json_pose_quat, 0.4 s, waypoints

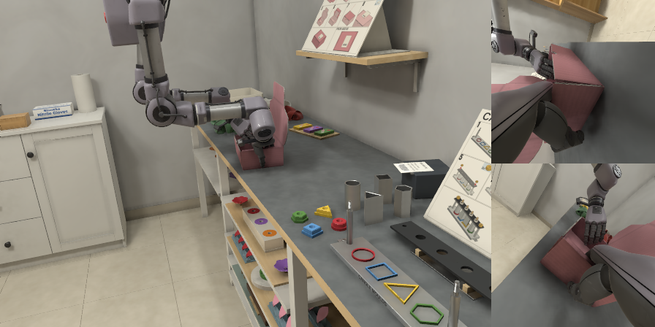R 360 -97 817, 15 11 -98, 6 99 12, 3, tips 17 48 120, 22 66 125, 5 66 125, -13 67 122, -33 70 109. L 391 142 825, 66 -5 -75, 3 100 -4, 32, tips 15 -26 124, 23 -77 126, 5 -68 125, -13 -69 122, -33 -69 109. Base. Camera 49 -1466 1318, 17 93 -33, 98 -21 -8
{"right": {"position": [0.360, -0.097, 0.817], "rotation": [0.072, 0.035, 0.995, 0.056], "gripper": 0.003, "thumb": [0.017, 0.048, 0.120], "index": [0.022, 0.066, 0.125], "middle": [0.005, 0.066, 0.125], "ring": [-0.013, 0.067, 0.122], "little": [-0.033, 0.070, 0.109]}, "left": {"position": [0.391, 0.142, 0.825], "rotation": [0.350, 0.008, 0.936, -0.026], "gripper": 0.032, "thumb": [0.015, -0.026, 0.124], "index": [0.023, -0.077, 0.126], "middle": [0.005, -0.068, 0.125], "ring": [-0.013, -0.069, 0.122], "little": [-0.033, -0.069, 0.109]}, "base": [0.000, 0.000, 0.000]}

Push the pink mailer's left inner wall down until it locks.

{"right": {"position": [0.360, -0.097, 0.816], "rotation": [0.072, 0.039, 0.995, 0.056], "gripper": 0.000, "thumb": [0.021, 0.072, 0.106], "index": [0.022, 0.055, 0.121], "middle": [0.005, 0.053, 0.119], "ring": [-0.013, 0.063, 0.121], "little": [-0.033, 0.068, 0.109]}, "left": {"position": [0.392, 0.140, 0.829], "rotation": [0.355, 0.009, 0.934, -0.032], "gripper": 0.028, "index": [0.022, -0.069, 0.125], "ring": [-0.012, -0.069, 0.122]}}
